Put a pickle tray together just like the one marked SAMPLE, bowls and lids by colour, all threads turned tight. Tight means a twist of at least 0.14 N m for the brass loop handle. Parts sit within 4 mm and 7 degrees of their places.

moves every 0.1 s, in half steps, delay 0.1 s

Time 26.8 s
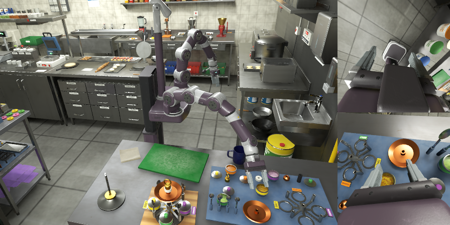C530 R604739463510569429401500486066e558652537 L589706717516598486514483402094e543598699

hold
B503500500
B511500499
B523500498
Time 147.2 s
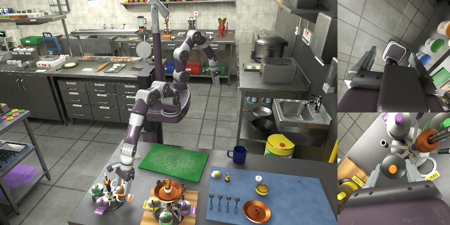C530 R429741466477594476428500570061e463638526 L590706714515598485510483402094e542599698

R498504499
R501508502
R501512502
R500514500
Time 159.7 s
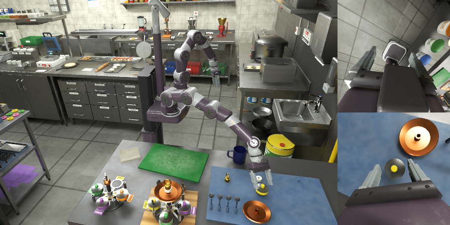C530 R613747472516582445404500472073e554667541 L590706714515598485510483402094e542599698

R499524502
R498520501
R498514501
R498508501
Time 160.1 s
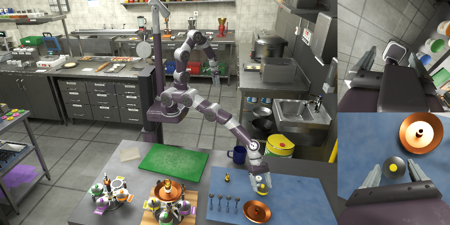C530 R613752472516582445404500472073e555672541 L590707714515598485510483402094e542599698

hold
hold
R496498501500500500460
R496498501500500500460
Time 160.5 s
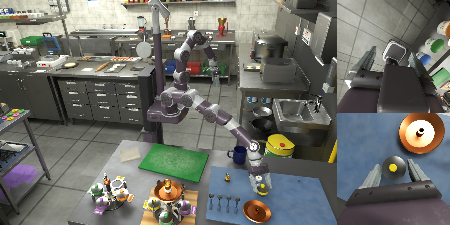C530 R613752472516582445404500472061e555672541 L590707714515598485510483402094e542599698

R498498501500500500460
R498498501500500500490
R499498502500500500490
R498498501500500500490
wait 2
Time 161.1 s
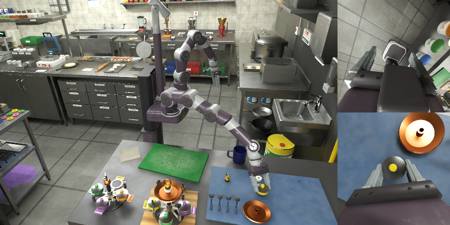C530 R613752472516582445404500472061e555672541 L590706714515598485510483402094e542599698

hold
hold
R498486501
R495474504500502500500
R485464513500504500500
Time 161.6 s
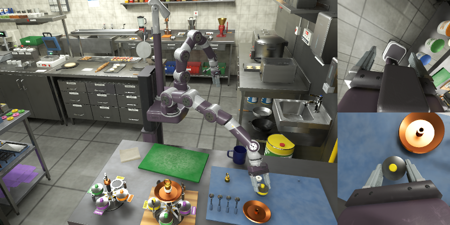C530 R613751472516582445404500472061e555670541 L590707714515598485510483402094e542599698

R471464528500506500500
R452460535500510500500
R432460537501514502500e470428524
R415460538501514502500e456432528
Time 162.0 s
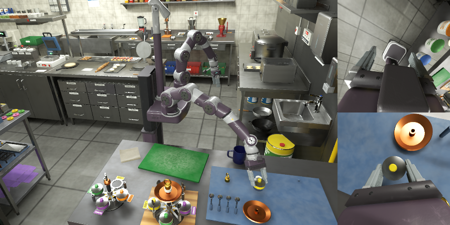C530 R605743477513582444403500478061e550655545 L590707714515598485510483402094e542599698

R402462535502514501500e450432528 Le504500501
R397466531502514501500e445438525
R395468527501516502500e447442524 Le500502500
R393470526501518502500
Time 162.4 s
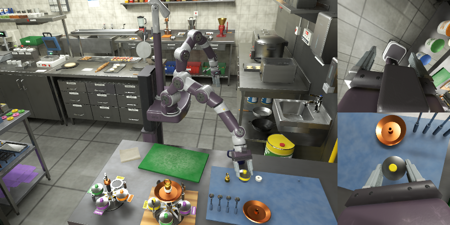C530 R585735484508582443401501487061e538641552 L590706714515598485510483402094e542599698

R392472524501520502500
R389474521501522502500
R387476519501526502500
R386476517501530502500
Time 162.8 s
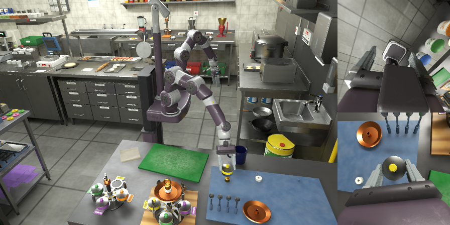C530 R563730489500582442400501502061e526632557 L590707714515598485510483402094e542599698

R386478517501532502500
R388480517502532501500
R386482515501534502500
R388482515501536502500e470466503 Le500502500
